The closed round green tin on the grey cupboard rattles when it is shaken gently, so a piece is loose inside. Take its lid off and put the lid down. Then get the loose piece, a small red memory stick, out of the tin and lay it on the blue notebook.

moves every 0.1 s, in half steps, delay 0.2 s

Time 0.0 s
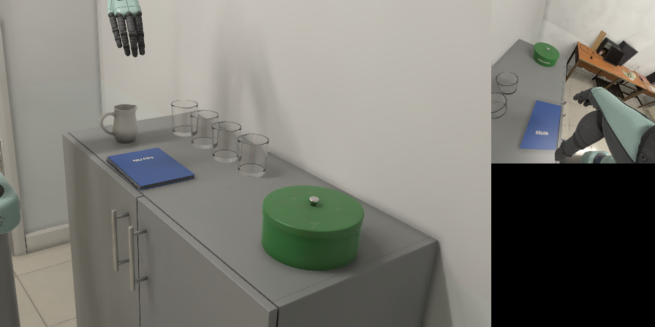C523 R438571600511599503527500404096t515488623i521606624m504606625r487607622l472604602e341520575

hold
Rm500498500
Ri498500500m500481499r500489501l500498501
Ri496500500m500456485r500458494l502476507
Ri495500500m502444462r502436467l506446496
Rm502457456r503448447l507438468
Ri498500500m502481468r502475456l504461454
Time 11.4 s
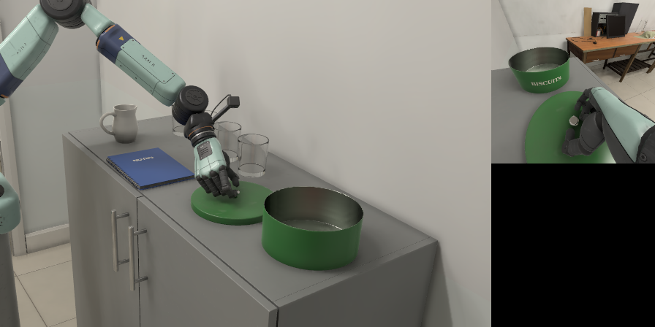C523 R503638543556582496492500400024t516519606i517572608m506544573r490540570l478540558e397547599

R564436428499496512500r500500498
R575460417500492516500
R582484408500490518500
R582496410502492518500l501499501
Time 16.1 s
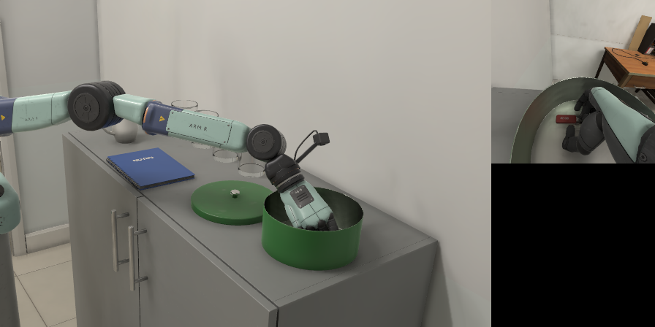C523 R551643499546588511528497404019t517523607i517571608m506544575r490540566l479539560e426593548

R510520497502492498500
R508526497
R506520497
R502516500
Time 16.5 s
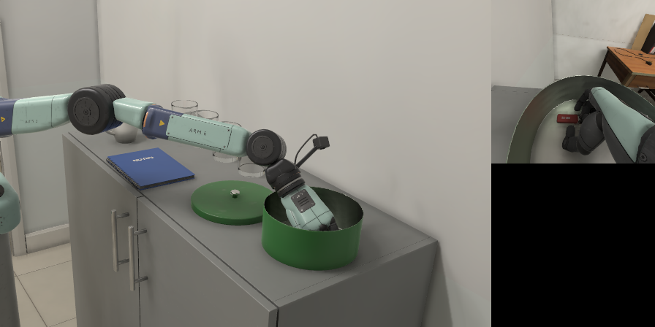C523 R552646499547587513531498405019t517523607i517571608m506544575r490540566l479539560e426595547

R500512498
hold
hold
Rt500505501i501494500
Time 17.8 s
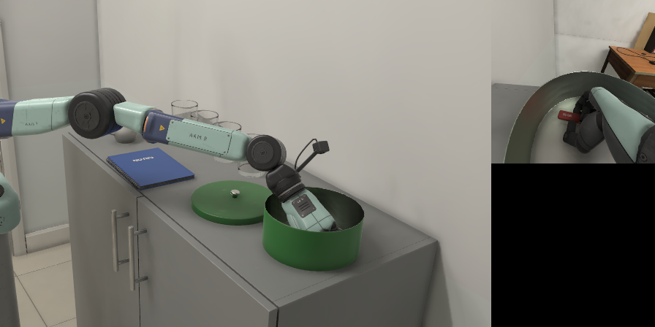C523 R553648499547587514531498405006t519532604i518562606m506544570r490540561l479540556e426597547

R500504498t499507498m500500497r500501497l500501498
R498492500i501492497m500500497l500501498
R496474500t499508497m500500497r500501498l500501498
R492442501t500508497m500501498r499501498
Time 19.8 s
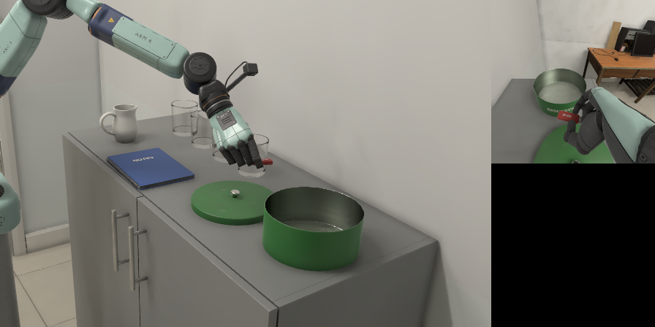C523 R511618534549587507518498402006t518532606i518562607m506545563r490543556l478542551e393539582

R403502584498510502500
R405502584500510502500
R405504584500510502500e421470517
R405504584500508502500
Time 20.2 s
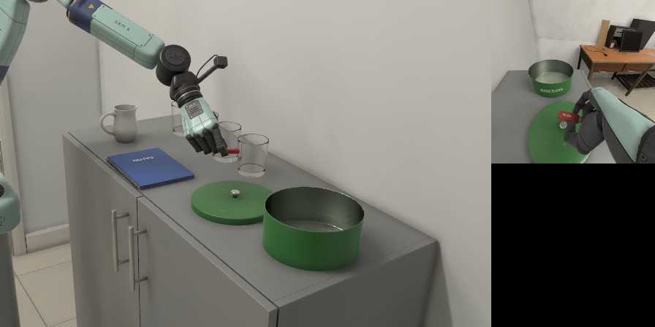C523 R493618549549587503512497401006t519533606i518562607m506545563r490543556l478542551e379532592

R403502584500510502500
R403502584500510502500
R405506586498510502500
R407518583498512502500
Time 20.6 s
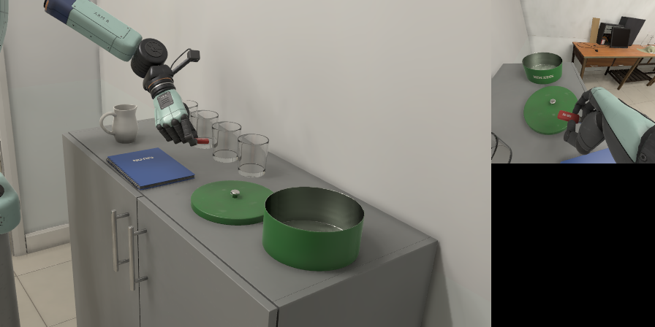C523 R476618564549587501506498400006t519533606i518562607m506545563r490543556l478542551e364527594

R413534581500512502500
R425558567
R444578553
R466582532t500507497
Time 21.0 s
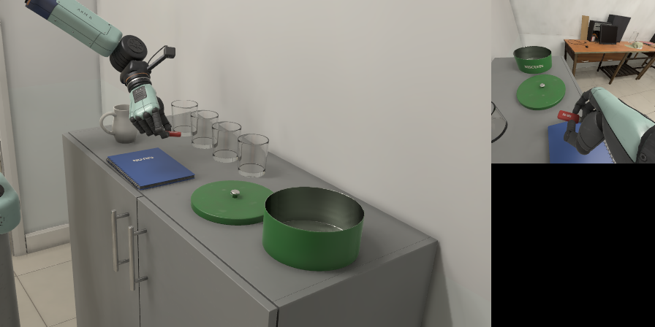C523 R458621579549587497499498400006t519533606i518562607m506545563r490543556l478542551e354524593

R484570516t500504498i501495498
R495548505
R500528502i501496498m500500501r500500501l500500501
R500512500
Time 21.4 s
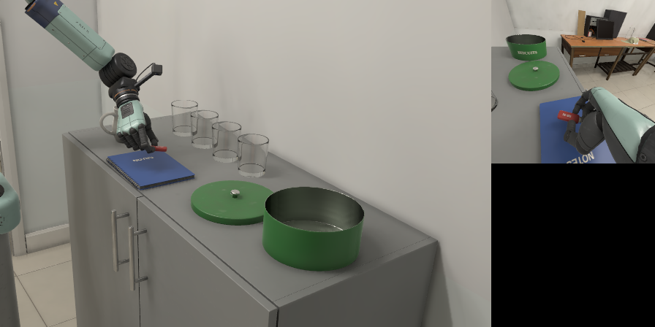C523 R450635586549587497497498400006t519532606i518562607m506545563r490543556l478542551e356526600

Rt500504499l501500501
hold
hold
R500514500498500500500
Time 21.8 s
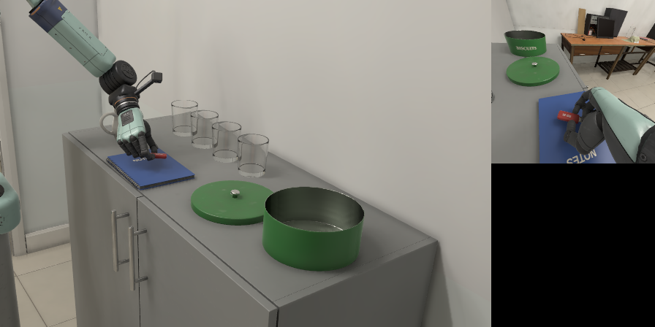C523 R450639586548588497497498400006t519532606i518562607m506545564r490543557l478542552e358528602

R500526498
R500532498
R500526498
R500520500
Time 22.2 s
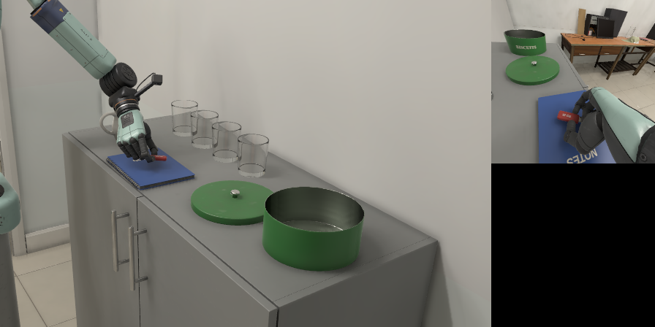C523 R450641586548588496497497400006t519532606i518562607m506545564r490543557l479542552e359529604

R500514500498500500500
hold
hold
Rt500505498i501495498
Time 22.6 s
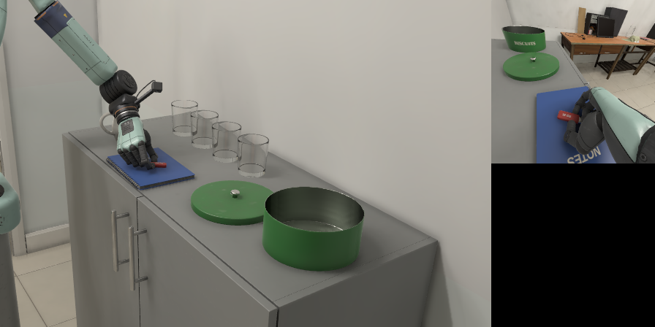C523 R450645586548588496497497400006t519532606i518562607m506545564r490543557l479542552e362530607

Rt500506498i501494498
Rt500507497i501493497m500500499r500500499l500500499
Rt500505498i500495498
Rt500502499i500498499m500500499l500500499
R500500500t500499500i500501500m500500501r500500501l500500501
Rt500496500i500503500m500500501r500500501
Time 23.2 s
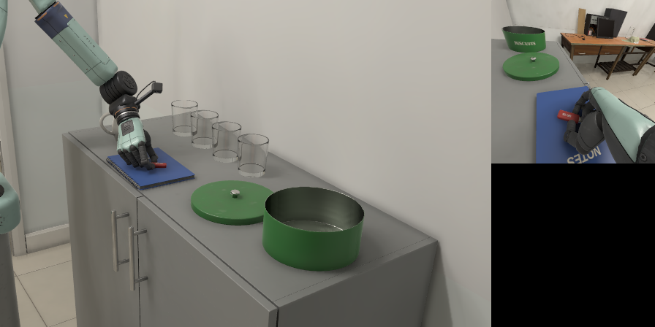C523 R450645586548588496497496400006t519532606i518562607m506545563r490543556l478542551e362531607

Rt500494500i500505500
Rt498484501i498516500m500499505r500500503l501498503
R500496500t497485501i498513500m500499507r500498506l500499503
R500484500t496486501m500499507r500499504l501498505
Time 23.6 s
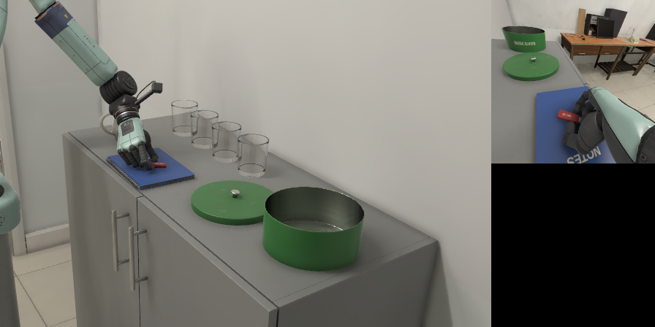C523 R450645586548588495497496400012t519528606i518566607m506545564r490543557l478542552e362531607

R498468500t496490499m500500506r499500503l500499504
R492444501500500502500t499499499r500500502l501499504
R480424500502500504500t501503499r500500502l500500502
R466408500503498508500l500500502
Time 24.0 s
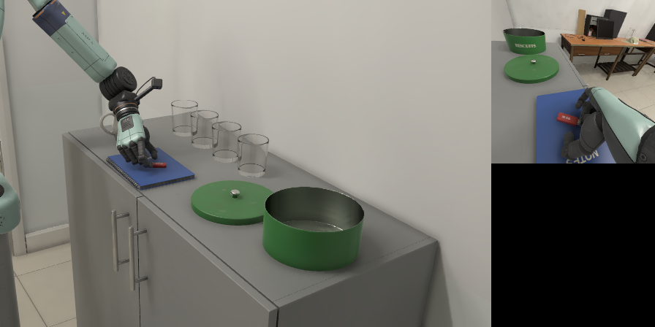C523 R450641586548588495497496400033t515513608i516577608m506543573r490542562l479539557e360529605

R454402499503498512500r500499501l500500501
R452404500503498512500r500499501
R454412501503500512500
R462428500501500510500r500499501
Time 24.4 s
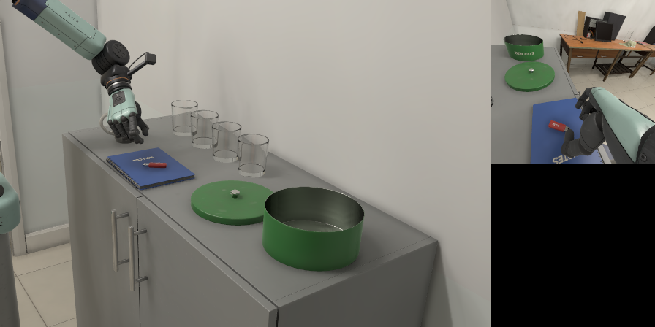C523 R443625586543590498498498400029t516516607i516577608m506544574r490541565l478539560e349523591

R472446501501500508500
R482466500
R490480501
R496492500500500502500
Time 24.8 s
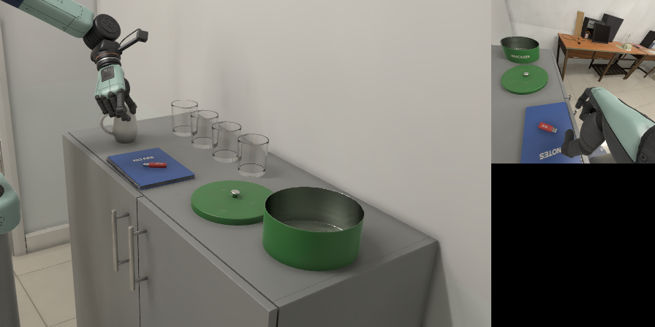C523 R436612586538592499499500400029t516516607i516577608m506544574r490540566l479539560e340520577

hold
R500500500
hold
hold
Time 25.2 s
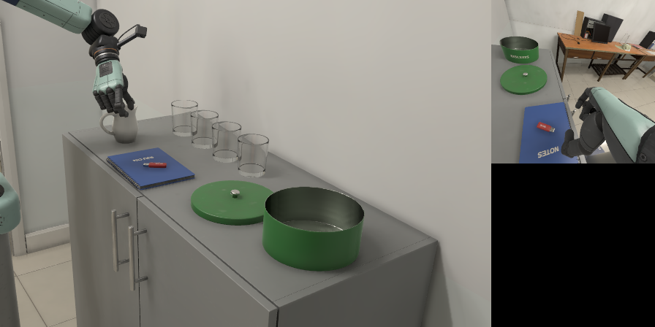C523 R435610586537593499499500400029t516516607i516577608m506544574r490540566l479539560e339520575

hold
hold
hold
hold
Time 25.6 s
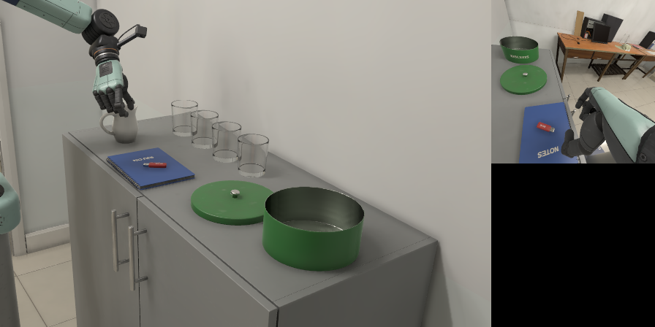C523 R435610586537593499499500400029t516516607i516577608m506544574r490540566l479539560e339520575

hold
hold
hold
hold
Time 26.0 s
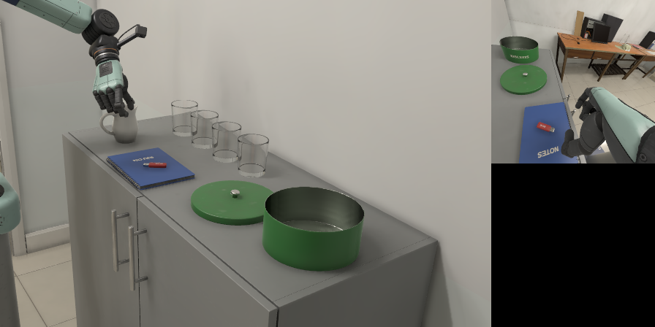C523 R435610586537593499499500400029t516516607i516577608m506544574r490540566l479539560e339520575

done
